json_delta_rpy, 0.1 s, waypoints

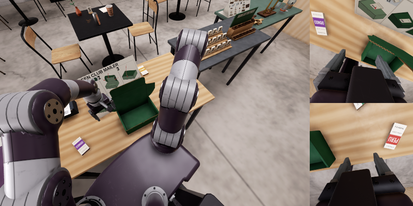R 232 -515 919, 0 2 -100, -30 -95 -2, 72. L 407 -80 984, 0 0 -100, 0 -100 0, 94. Base. Camera -10 -51 1613, 36 -36 -86, -71 -71 0

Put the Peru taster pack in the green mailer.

{"right": {"position": {"x": -16.8, "y": -85.8, "z": -34.8}, "rotation": {"roll": -0.7, "pitch": -0.1, "yaw": -12.5}}, "left": {"position": {"x": -0.3, "y": 0.2, "z": -0.2}}}
